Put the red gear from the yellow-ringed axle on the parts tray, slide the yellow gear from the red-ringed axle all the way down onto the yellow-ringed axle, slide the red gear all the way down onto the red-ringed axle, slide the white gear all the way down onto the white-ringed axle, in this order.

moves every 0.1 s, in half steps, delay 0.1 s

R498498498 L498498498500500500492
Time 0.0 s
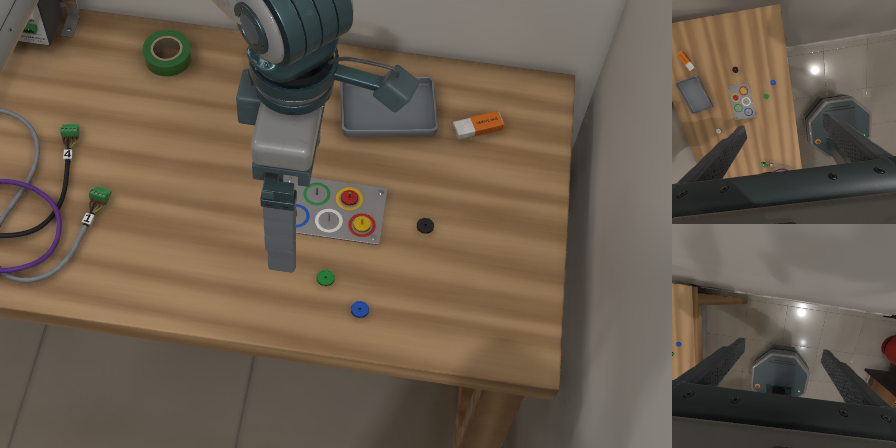C560 R535721286500600500486500401128e483667219 L496726388500600500486500401128e439678448

L498500502500492500500
L501502508500482500490e504516504
L503508516500470500500e505526506
L506514524500464500491e499526508
L509520533500460500500
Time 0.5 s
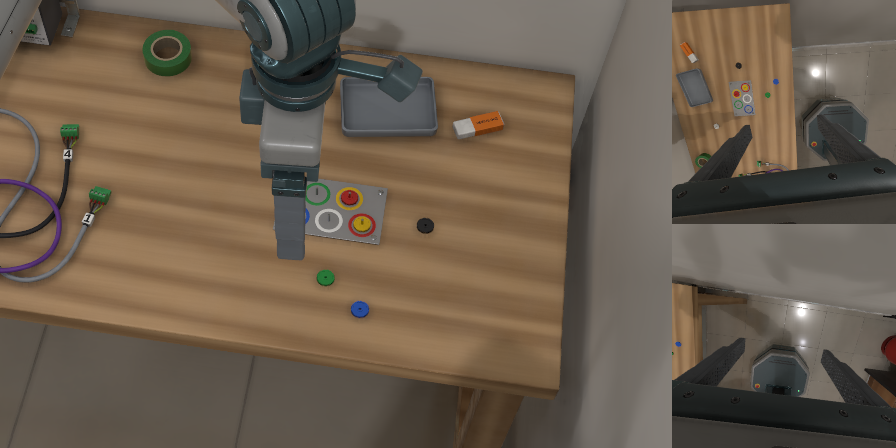C560 R535721286500600500486500401128e483667220 L496727390500600500497500400101e439680449

L512526539500460500490
L514534547500458500500
L515542553502458500489
L517548557502456498500
L518554559502456498489
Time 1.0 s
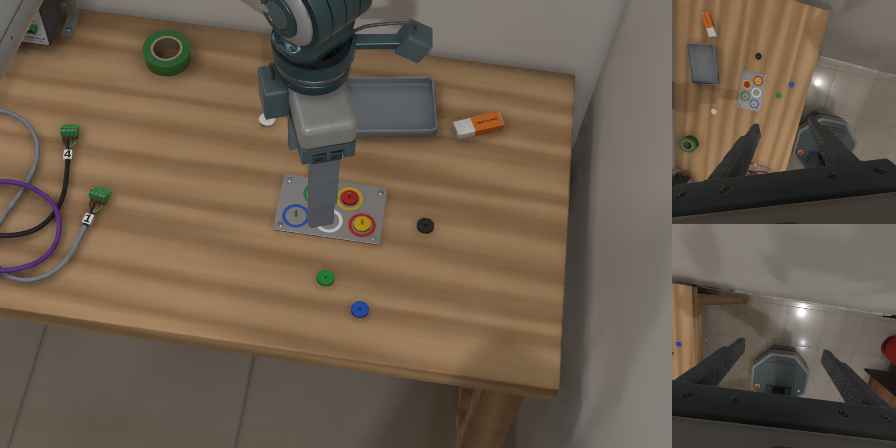C560 R535721286500600500486500401128e483667220 L499734399499600500526500403080e437687452

L518558559500454500500
R496498498 L518560559500454500490
L517564557500452500500
L517564555502452498489
L515566551502452498500
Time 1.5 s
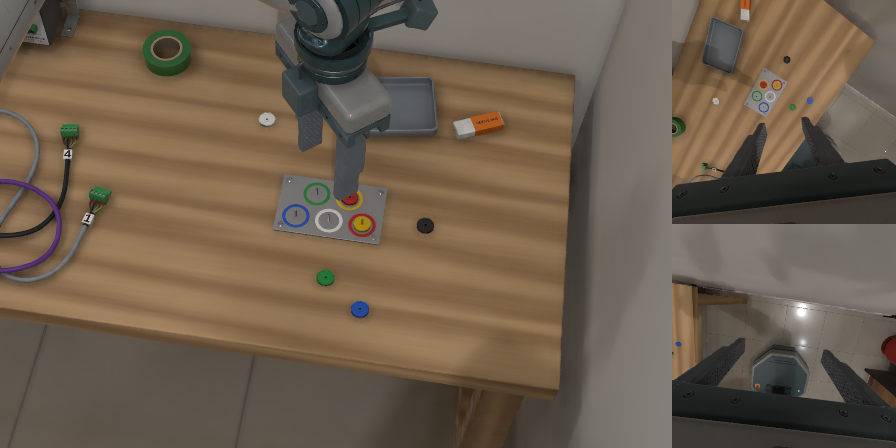C560 R535721286500600500486500401128e483667219 L504747411499600499556500417048e433696454

L515568549502454500489
L514570547502454500500
L514572547502454500492
L512572543500454498500
L510574539500454498500
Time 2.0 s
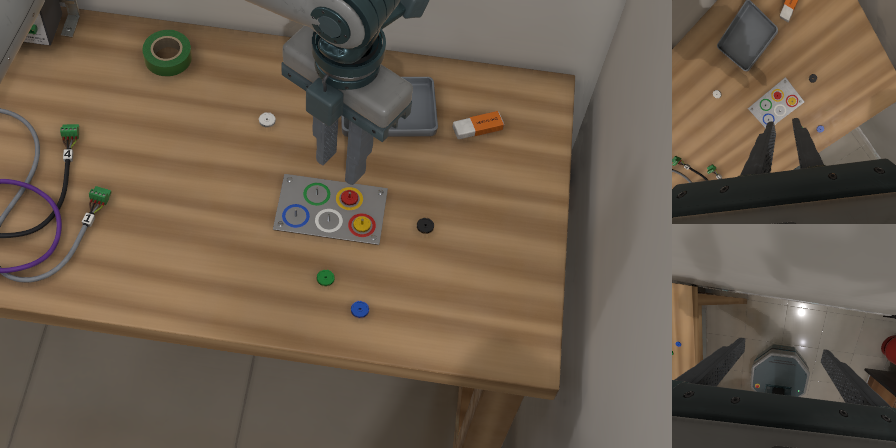C560 R535721286500600500486500401128e483667219 L507762422499600500580501441029e430702456

L509572533500454498500
L509570527502454500500
L506564522502456500500
L503558516502456498500
L501550510500458498500
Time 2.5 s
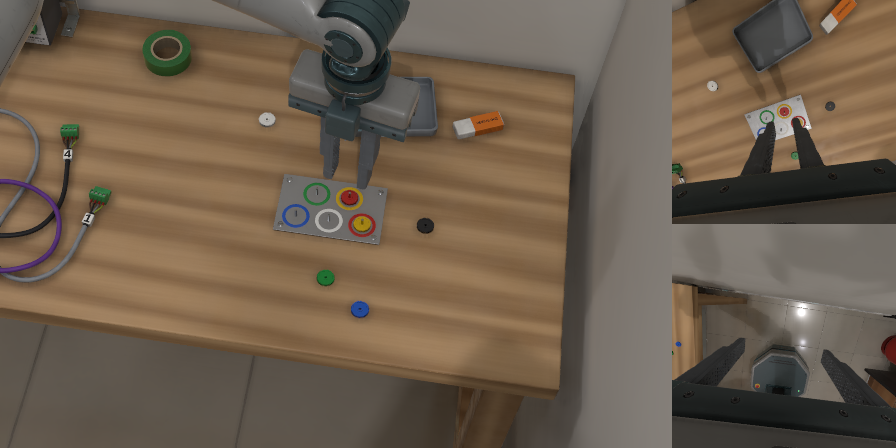C560 R535721286500600500486500401128e483667219 L510777428499600500595501470029e430705456

Re503504506 L501542506500458498500e504512500
L500532504500460498500
L498524502500462500500
L498516500500468500500
hold
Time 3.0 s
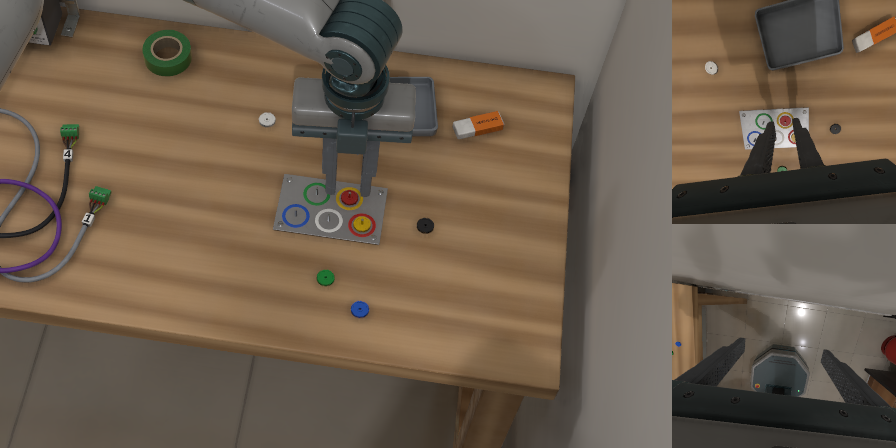C560 R535721286500600500486500401128e483667219 L510785429499600500600501498029e430707456

hold
hold
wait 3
L496496498
L496494496
hold
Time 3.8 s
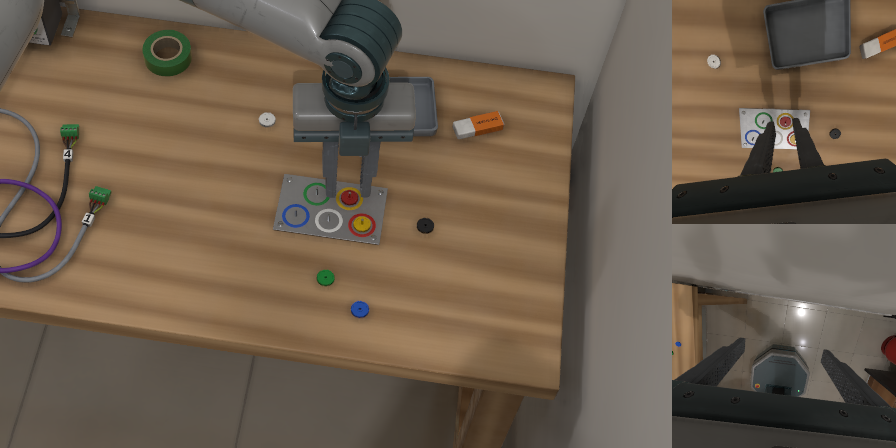C560 R535721286500600500485500401128e483667219 L510786429500600500600501503029e430707456

hold
hold
L500508500
L502520502
L502526502
L502524500
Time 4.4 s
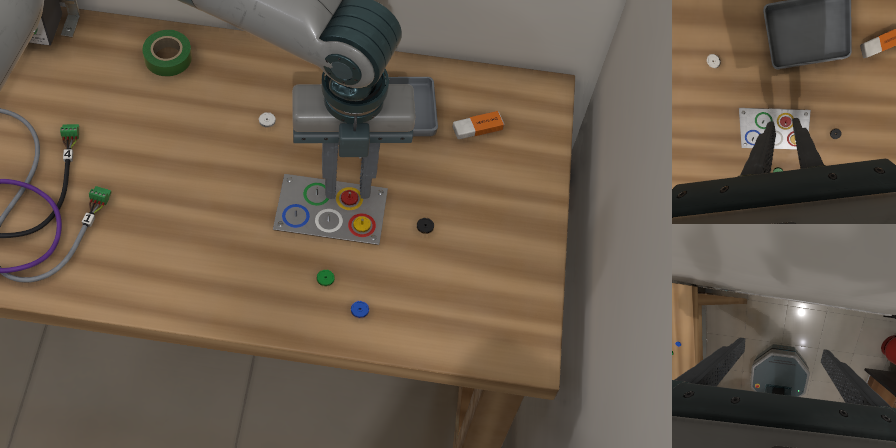C560 R535721286500600500486500401128e483667219 L510787429499600500600501503029e430708456

L500518498
L500512498
hold
hold
hold
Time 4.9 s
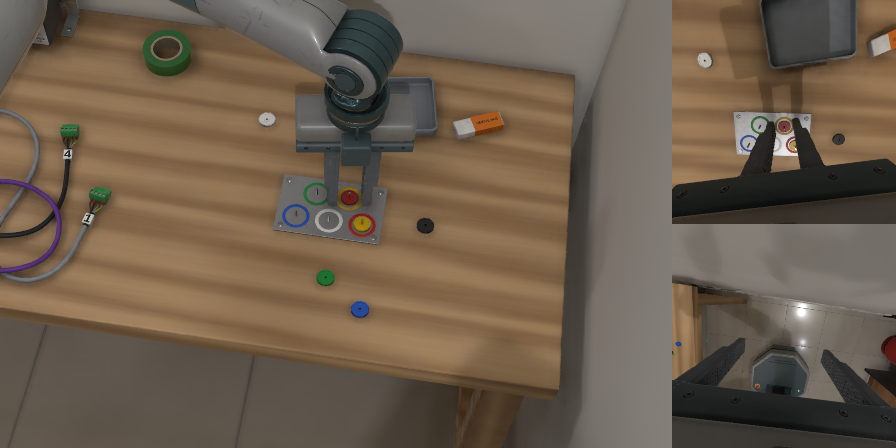C560 R535721286500600500486500401128e483667219 L511791430499600500600501503029e431708456

L498496498500500498486
hold
hold
hold
L498498498500500500492
hold
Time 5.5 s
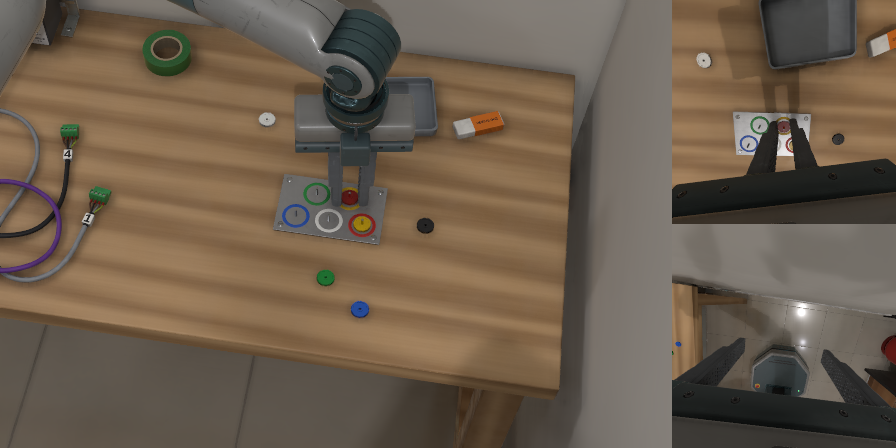C560 R535721286500600500486500401128e483667219 L511791430500600500600500503020e430708456

hold
L498486498
L496474498
L496460498
L498452502
L501450516
L510452537500500502500
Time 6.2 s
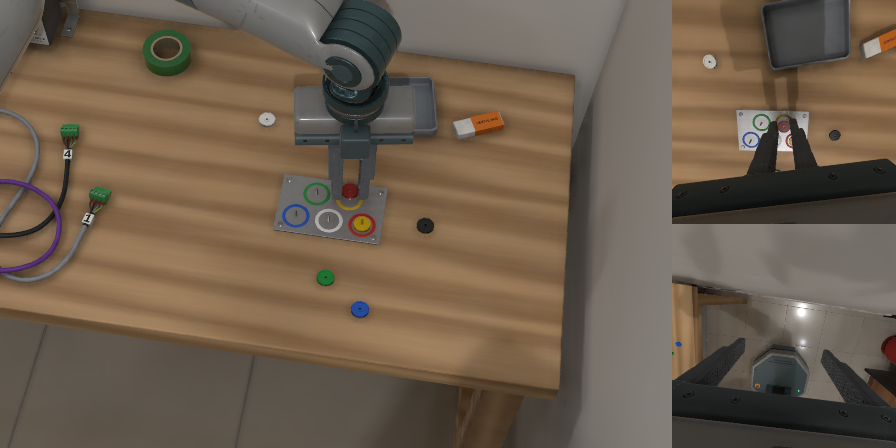C560 R535721286500600500486500401128e483667219 L511786430500600500600500503020e430708456

L520466566
L529480592
L532496605
L532506605
L529516592
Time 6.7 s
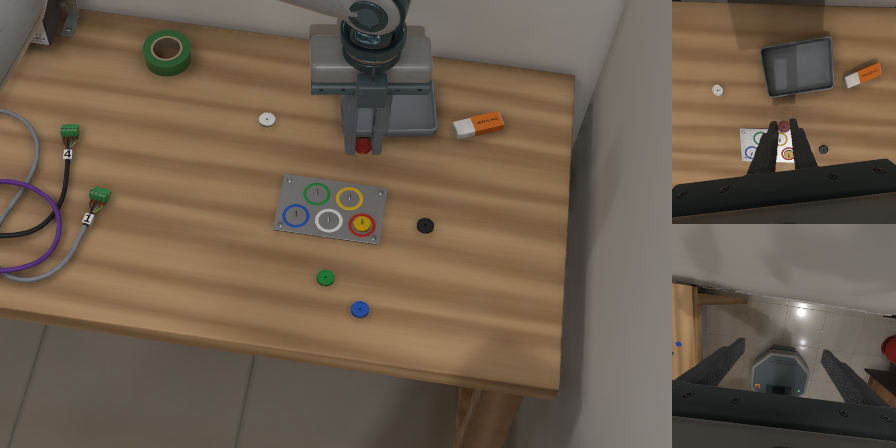C560 R535721286500600500486500401128e483667219 L515780443499600499600501503020e431707456

L523522574
L515526551
L509524531
L501516514
hold
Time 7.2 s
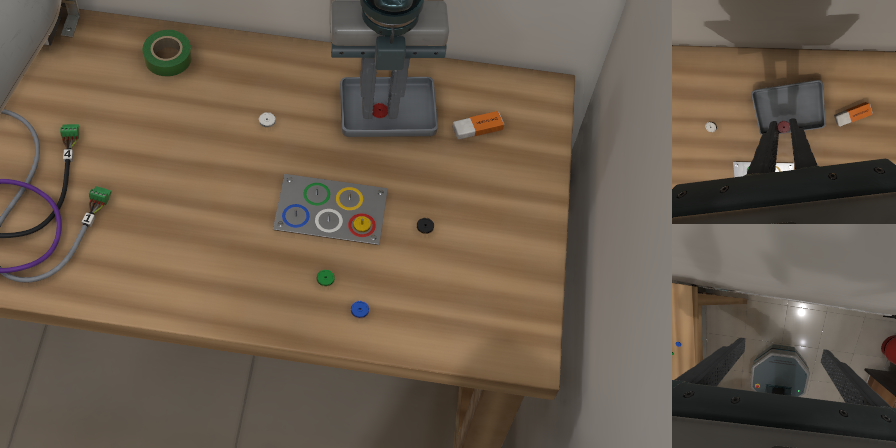C560 R535721286500600500486500401128e483667219 L520785458499600499600501503020e436706454

L498500500
hold
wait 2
L500506496
L502514496
L502520496
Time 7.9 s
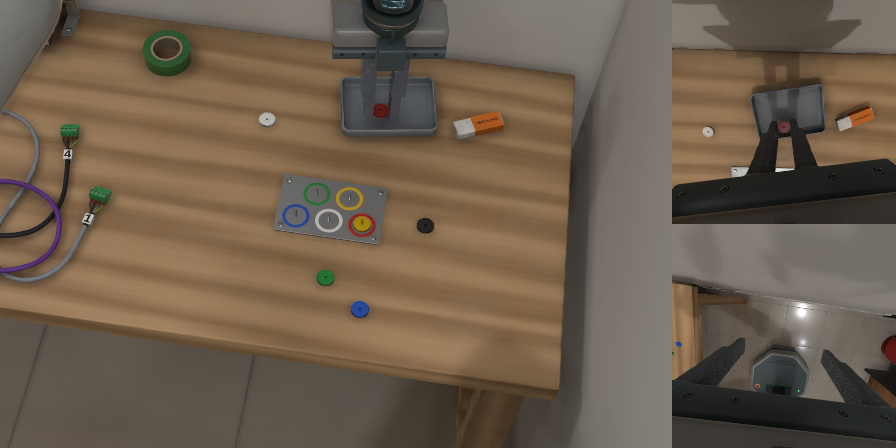C560 R535721286500600500485500401128e483667219 L520787459500600500600500503020e436706454

L500518498
L498514498
L498508498
hold
hold
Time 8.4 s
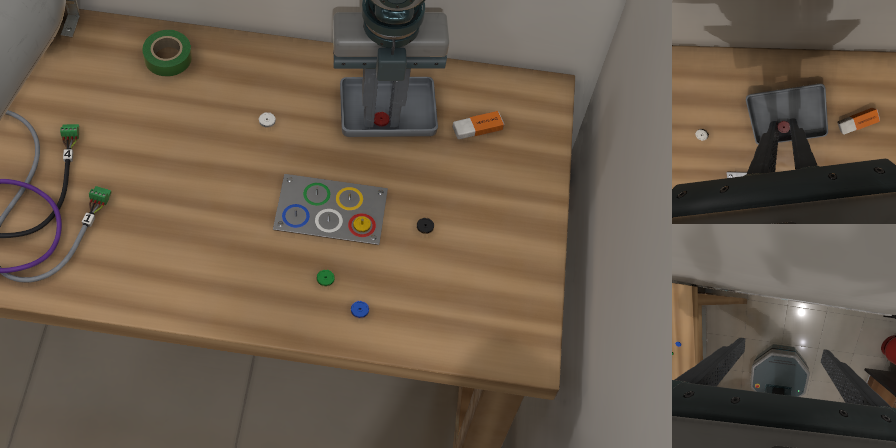C560 R535721286500600500486500401128e483667219 L521791459499600500600501503020e437707454

hold
L498498498500500500510
hold
hold
hold
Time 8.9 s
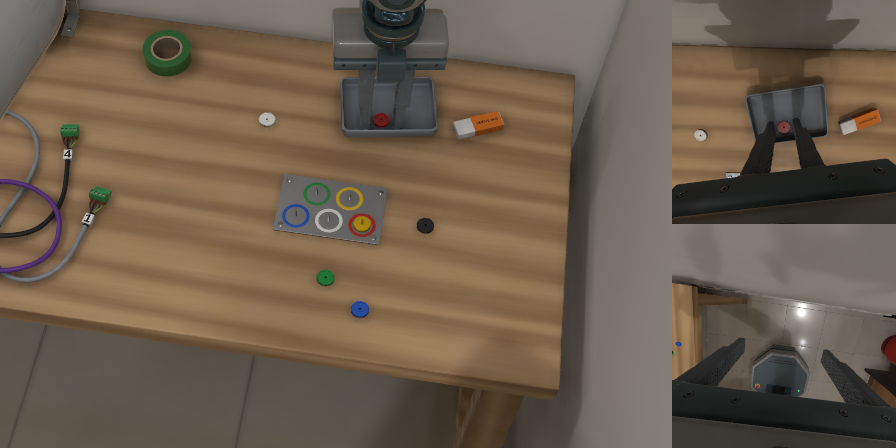C560 R535721286500600500486500401128e483667219 L521791458500600500600500503030e437707454

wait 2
L498478498
L498458496
L496444482
L493444465
L488454435
L484464411e492492501
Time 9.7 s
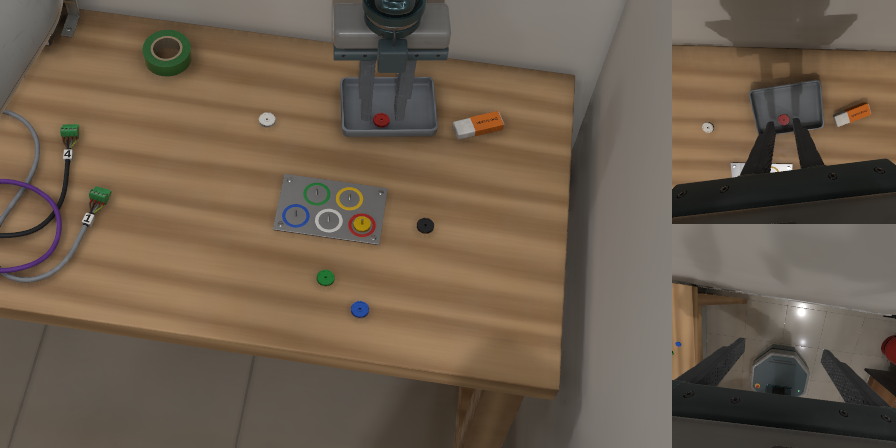C560 R535721286500600500486500401128e483667219 L521784456500600500600500503030e435706454

L480476389e496492498
L479486379500500500500e506492497
L477498380e510496497
L479508387e516494495
L481516405
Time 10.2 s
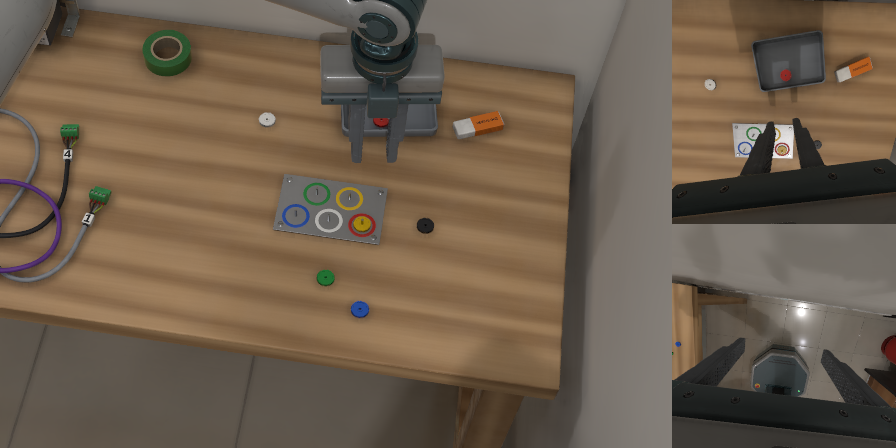C560 R535721286500600500485500401128e483667219 L517780435500600501600500503030e434705455

L485522425
L489524449
L493524469
L496516482
hold
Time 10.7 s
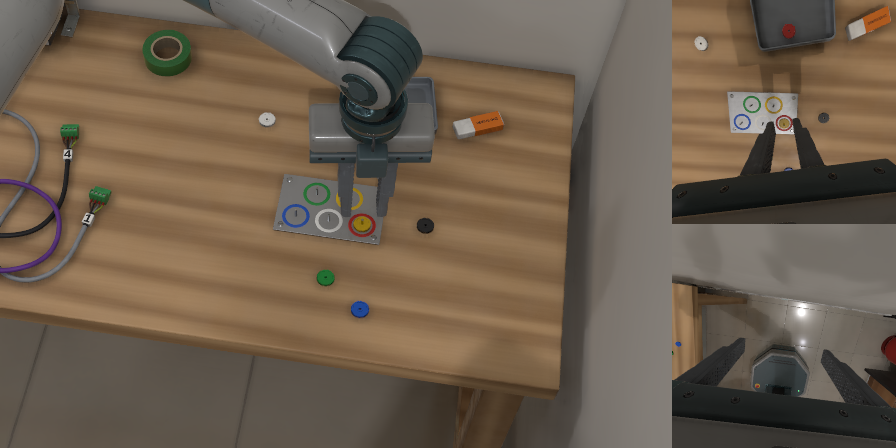C560 R535721286500600500486500401128e483667219 L515784421500600500600500503030e437705454

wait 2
L498498498
hold
L498504500
L498514500
L496522500
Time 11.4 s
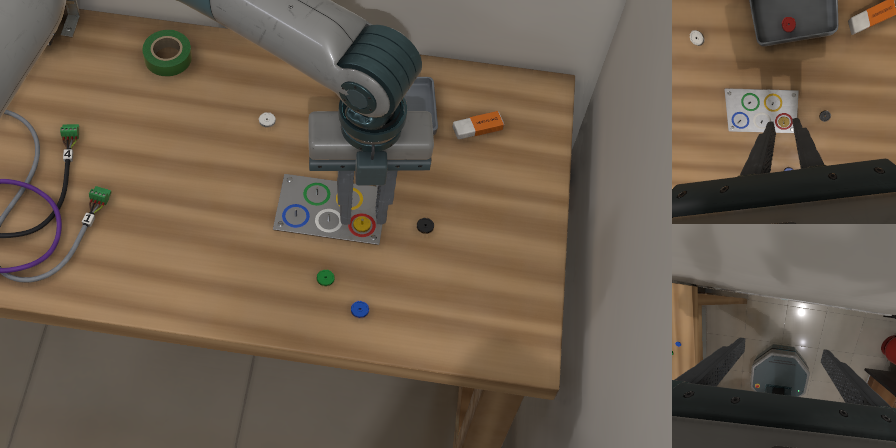C560 R535721286500600500486500401128e483667219 L515786420500600500600500503030e437705454

L496526498
L498522498
L498514498
L498506498
hold
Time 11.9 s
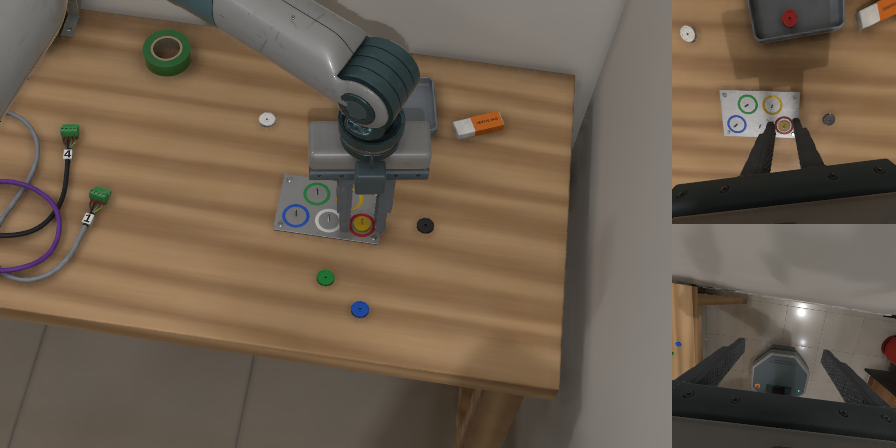C560 R535721286500600500485500401128e483667219 L514791420500600500600500503030e438706454

hold
L498498498500500500485
hold
hold
hold
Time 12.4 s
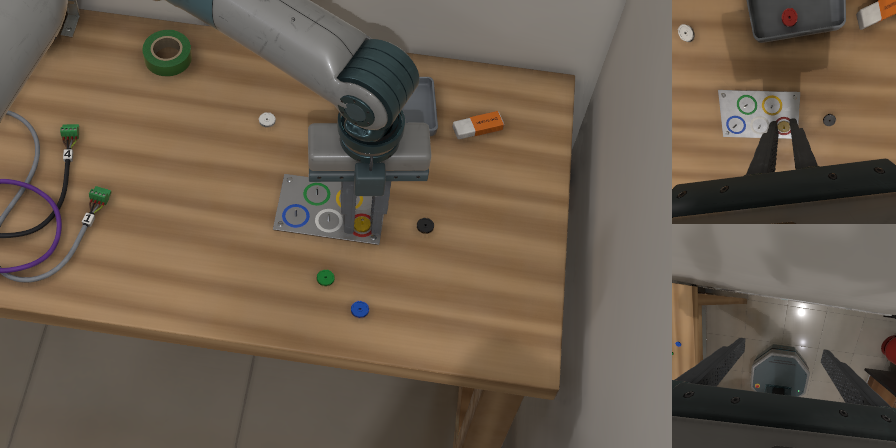C560 R535721286500600500486500401128e483667219 L514791420500600500600500503020e438706454

L498498498500500500492
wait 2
L498486498
L498474498
L498460498
L496454502
L491460515
L485474532
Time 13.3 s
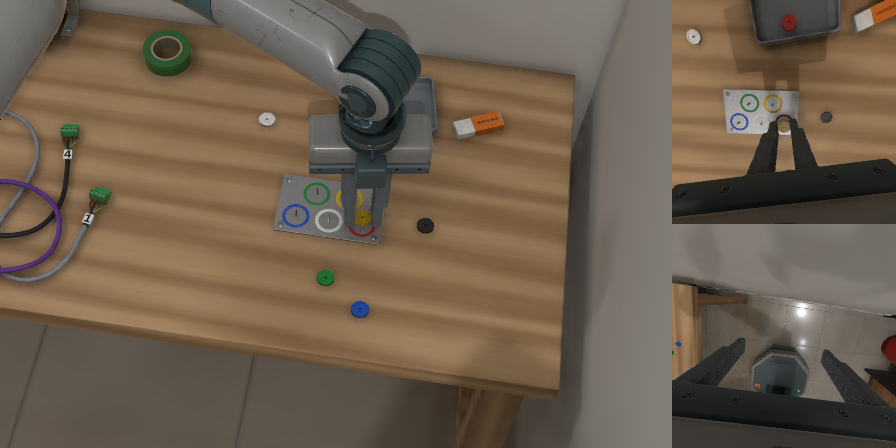C560 R535721286500600500486500401128e483667219 L514786420500600500600500503020e437705454

L480492542
L480504544
L483510534
L488512523
L493510513
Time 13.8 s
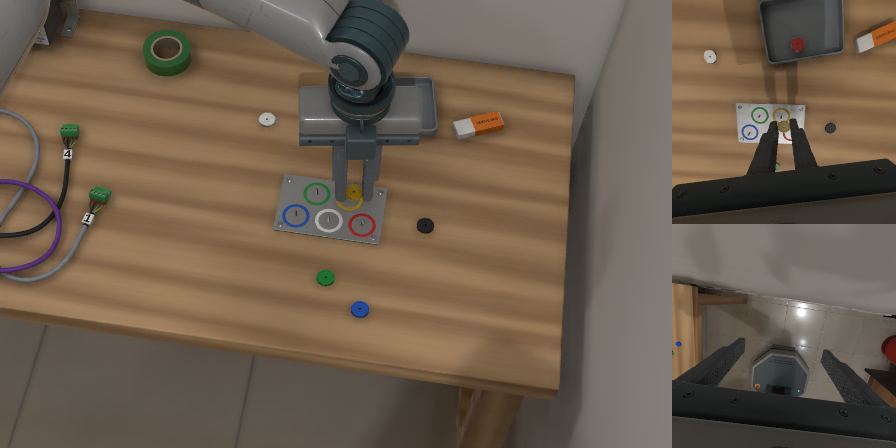C560 R535721286500600500486500401128e483667219 L511785428500600499600500503020e431707456

L496508504
hold
hold
L498498498
hold
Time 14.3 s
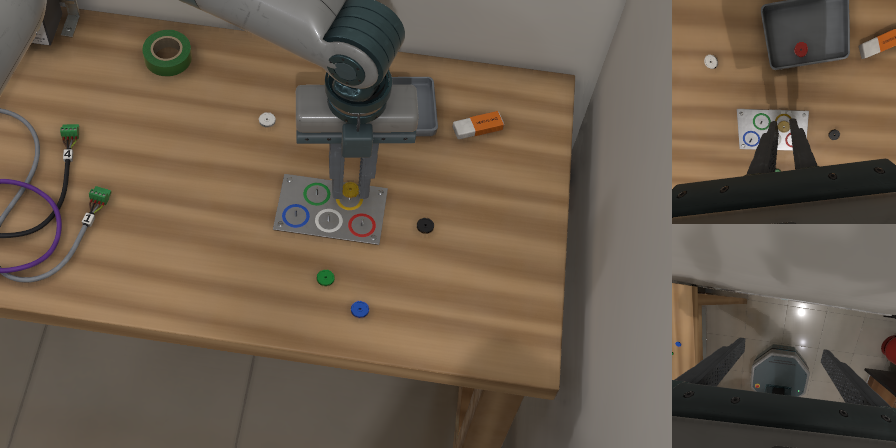C560 R535721286500600500486500401128e483667219 L511787429500600500600500503020e430708456

hold
L498500500
L498504500
L498508500
L498510498
L498508498
hold
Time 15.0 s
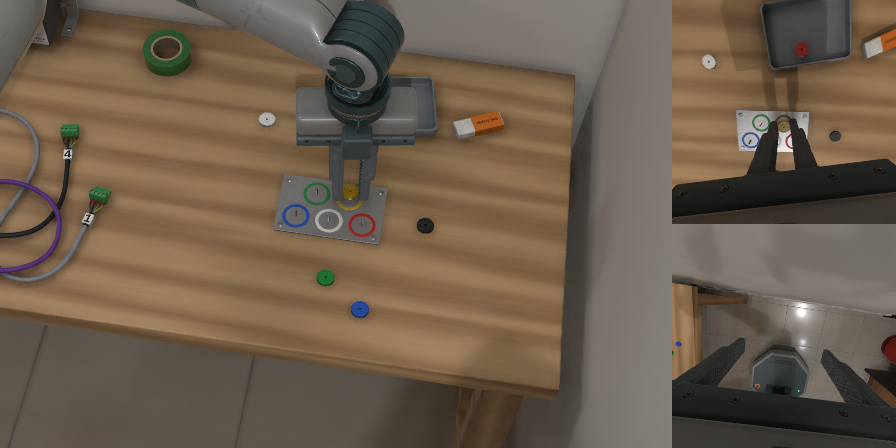C560 R535721286500600500486500401128e483667219 L511788430499600500600501503020e431708456

hold
hold
hold
L498504498
L498510498
L498512498
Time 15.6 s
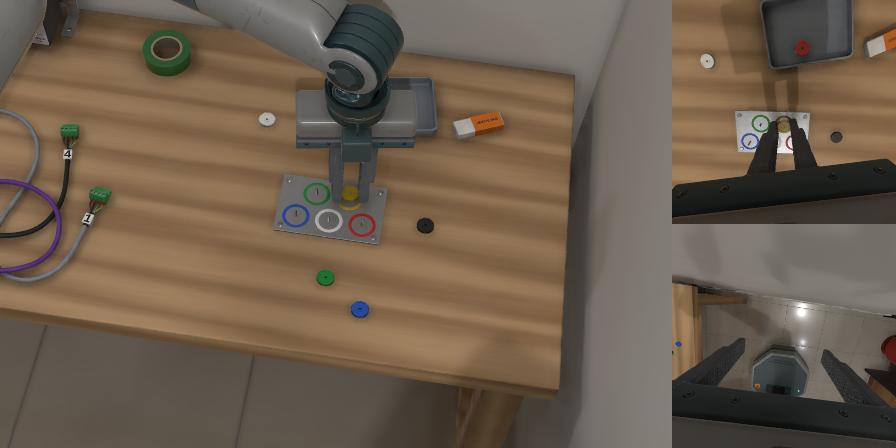C560 R535721286500600500486500401128e483667219 L511789430500600500600501503020e431708456

L498510498
L498506498
hold
hold
L498500498500500500510
hold
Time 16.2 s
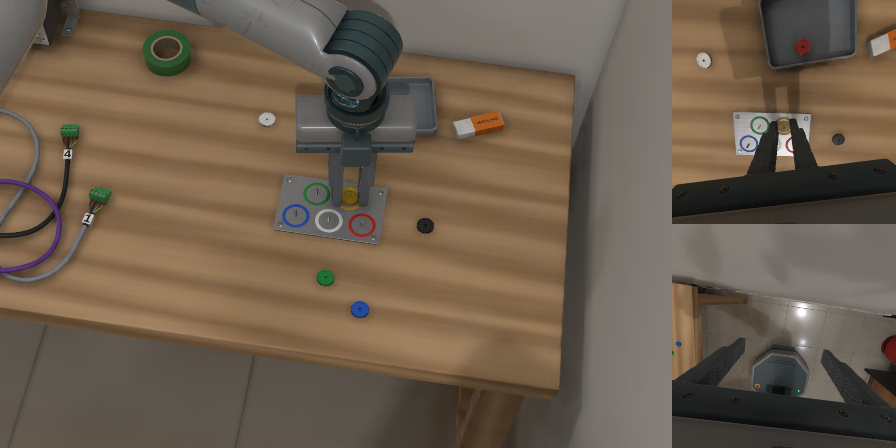C560 R535721286500600500486500401128e483667219 L511791430500600500600500503020e431708456

hold
hold
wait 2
L498478498
L498458502500500500503
L503444516
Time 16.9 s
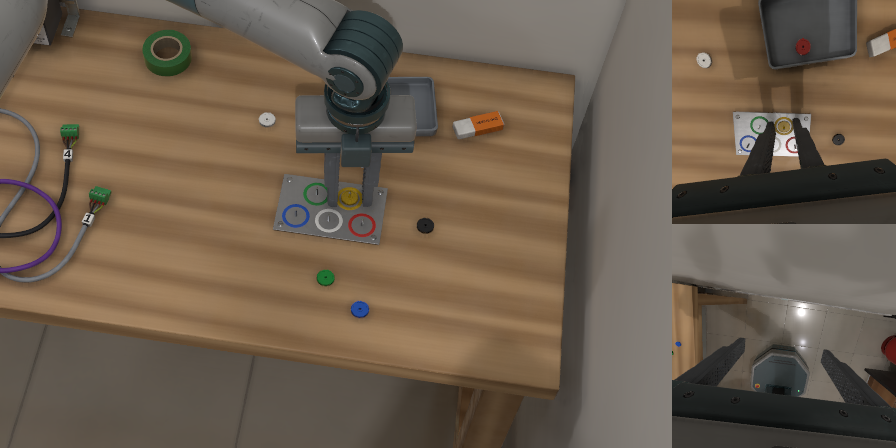C560 R535721286500600500486500401128e483667219 L511791430500600500600500503030e431708456

L509446535
L520458564
L529470590
L532486601
L532496603e527486491
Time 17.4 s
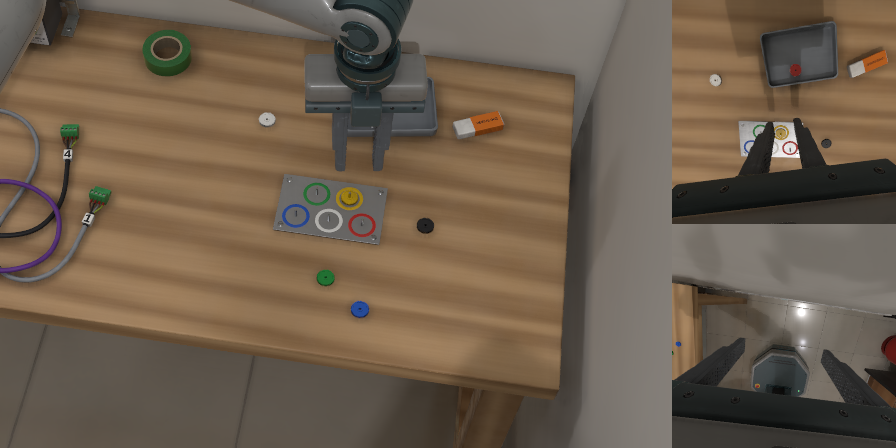C560 R535721286500600500486500401128e483667219 L514782438500600499600500503032e431707456

L529508592e531486489
L523514574e529490489
L515520553e525492490
L509520533e520498494
hold
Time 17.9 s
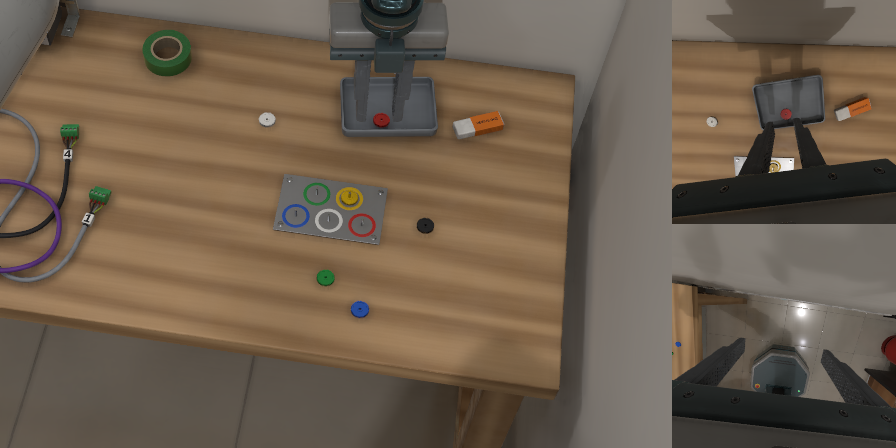C560 R535721286500600500485500401128e483667219 L520784456499600499600501503032e435705455

L501506506
hold
hold
hold
L498508498
L498518496
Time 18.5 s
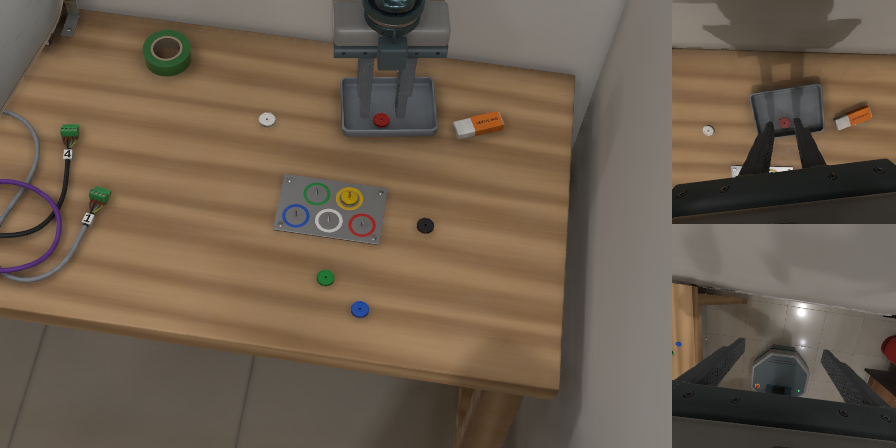C560 R535721286500600500486500401128e483667219 L521786459499600500600501503032e436705454

L498524496
L498522498
L498516498
hold
L498504498
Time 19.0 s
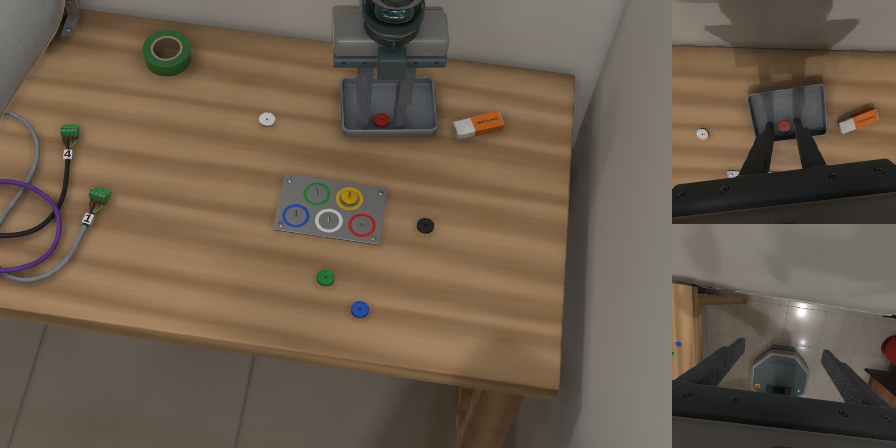C560 R535721286500600500486500401128e483667219 L521790458499600500600501503032e437706454

hold
L498498498
L498496498500500500482
hold
hold
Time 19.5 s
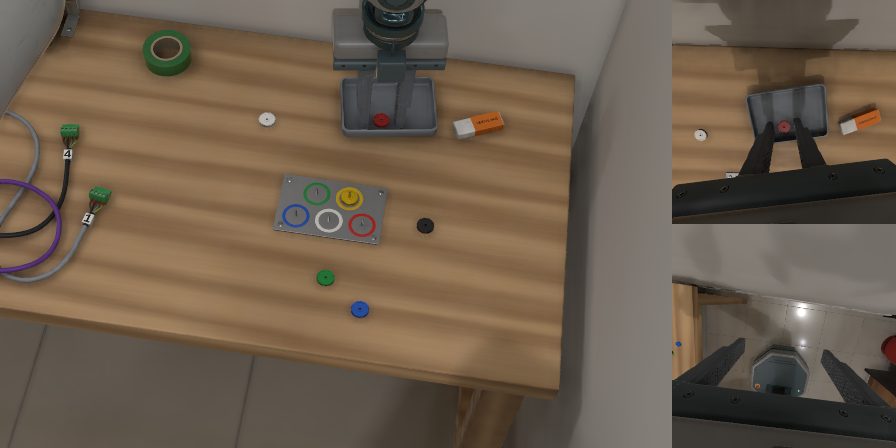C560 R535721286500600500486500401128e483667219 L521791458500600500600500503020e437706454

hold
L498496498500500500492
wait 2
L498478498
L498460496
L496446482
L493446465
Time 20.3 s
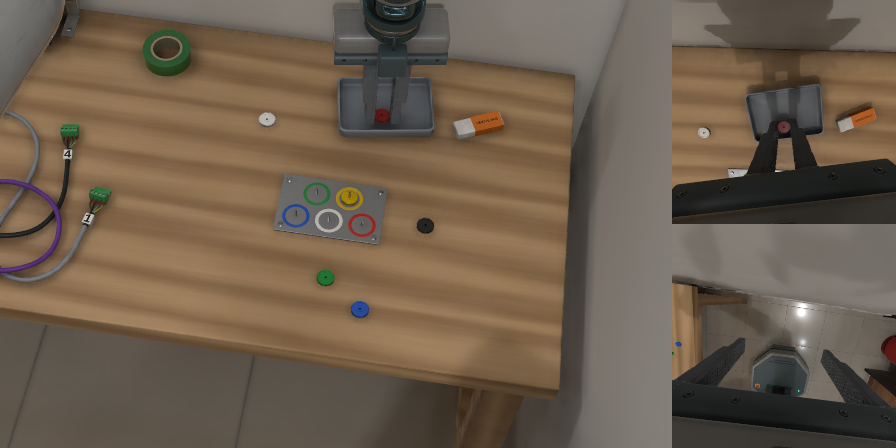C560 R535721286500600500486500401128e483667219 L521787458500600500600500503020e437706454

L488454435
L483464409500500500500
L480478389
L479488379
L479500381
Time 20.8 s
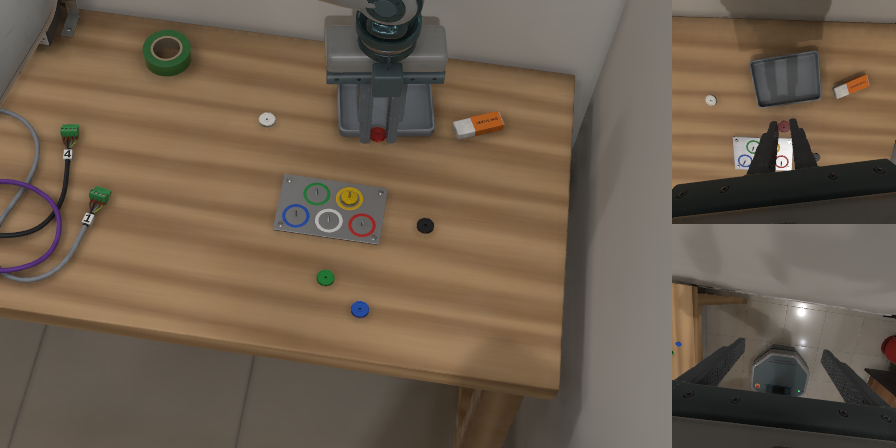C560 R535721286500600500485500401128e483667219 L518780443500600500600500503020e434706455

L480508389e513490493
L483518405
L485522425
L489526449
L491524469
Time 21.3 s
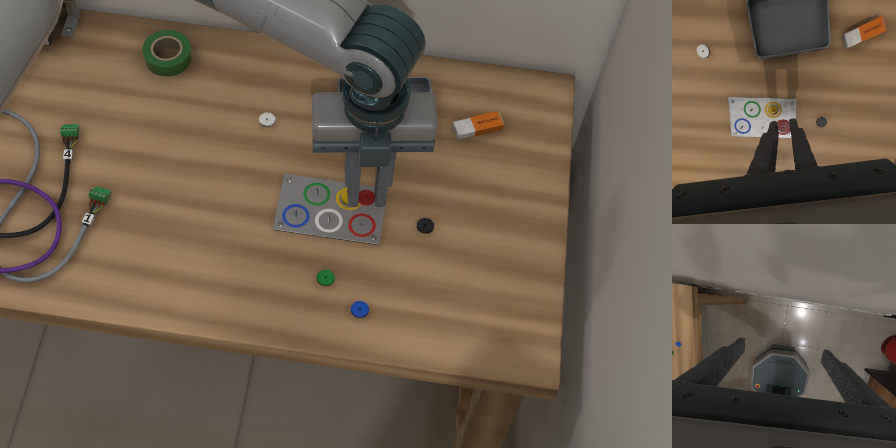C560 R535721286500600500486500401128e483667219 L515783423500600500600500503020e436705454

L495520484
L497512492
hold
hold
L498498498
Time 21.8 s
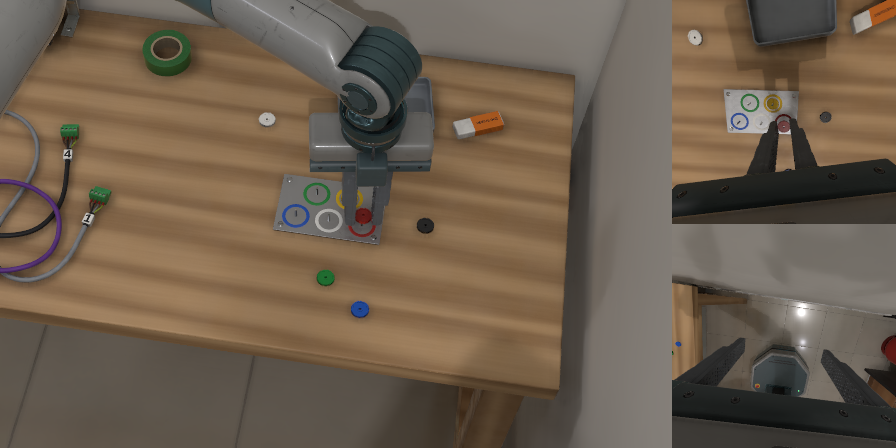C560 R535721286500600500486500401128e483667219 L515787420500600500600500503020e437705454

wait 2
L498500498
L498504498
L498508498
L498510498
hold
L498504498
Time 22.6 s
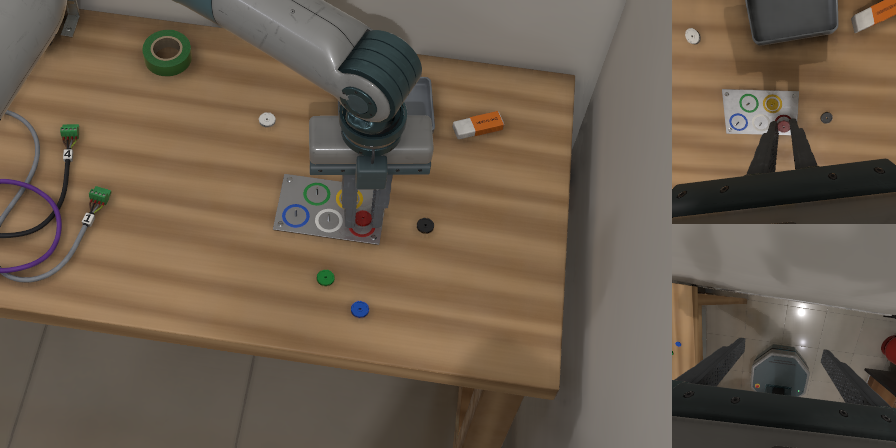C560 R535721286500600500486500401128e483667219 L515788420499600500600501503020e438705454

hold
hold
hold
L498504498
L498510498
L498512498
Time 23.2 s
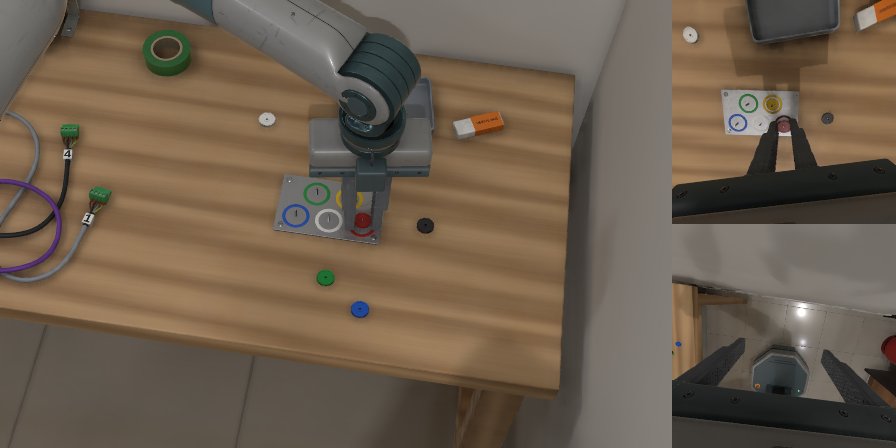C560 R535721286500600500486500401128e483667219 L514789420500600500600500503020e438705454

L498510498
hold
L498502498
hold
hold
